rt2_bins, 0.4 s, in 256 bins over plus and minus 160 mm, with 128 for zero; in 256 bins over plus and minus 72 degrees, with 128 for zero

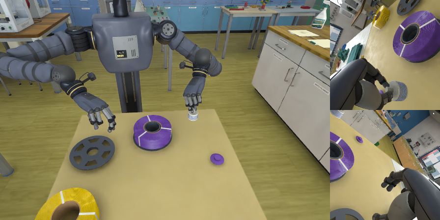R 562 -140 152, 33 6 -94, 60 76 26, 56, tips 15 11 124, 24 82 125, 6 83 126, -10 40 66, -22 39 60. L 510 231 125, 28 14 -95, -58 81 -5, 0, tips 16 -36 124, 16 -57 125, 6 -45 63, -10 -42 56, -22 -42 51. Base. Camera 1108 -57 621, -76 21 -61, 26 97 1

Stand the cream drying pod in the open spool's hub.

0 128 128 128 128 128 128 105 128 128 128 128 128 128 128 128 128 128 128 128 128 128 128 125 55 132 127 128 108 255 128 128 128 128 128 128 128 128 128 128 128 128 128 128 128 128 128 128
